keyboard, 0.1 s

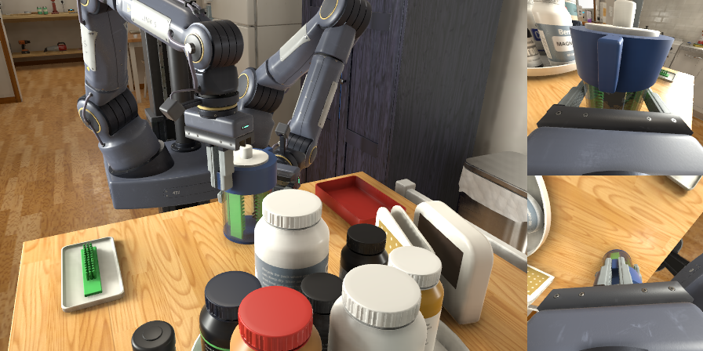R -77 310 662, -1 100 0, -80 0 61, 11. L -37 379 714, -48 13 -87, -87 0 49, 98. Base. Camera 443, -1 41 91, 100 2 0

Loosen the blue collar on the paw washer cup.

R> d10 s4 q9 x11 L> x10
